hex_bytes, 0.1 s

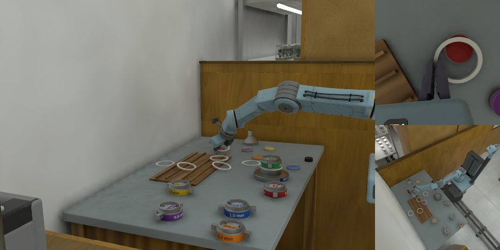R 127 479 1882, -37 77 51, 70 -13 70, 5. Base. Camera 505, 0 19 98, 100 2 0

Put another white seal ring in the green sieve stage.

7F37DE7748157F57FBFFF800800800
